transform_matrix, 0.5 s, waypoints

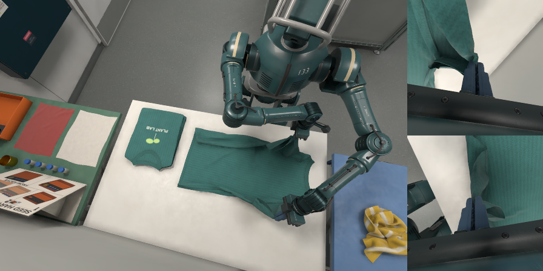R 280 144 975, 10 9 -99, 99 2 11, 3. L 659 121 941, 42 -33 -84, 91 18 38, 3. Base. Camera 699 -145 1886, -33 -15 -93, -26 96 -6
right matrix: -0.029 0.994 0.104 0.280 0.996 0.019 0.090 0.144 0.088 0.106 -0.990 0.975; gripper: 0.003
left matrix: -0.025 0.907 0.421 0.659 0.926 0.180 -0.332 0.121 -0.377 0.382 -0.844 0.941; gripper: 0.003
base: 0.000 0.000 0.000

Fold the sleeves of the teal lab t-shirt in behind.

right matrix: -0.028 0.994 0.103 0.253 0.994 0.017 0.110 0.143 0.107 0.105 -0.989 0.964; gripper: 0.001
left matrix: -0.025 0.906 0.423 0.660 0.926 0.181 -0.332 0.121 -0.377 0.383 -0.843 0.941; gripper: 0.000
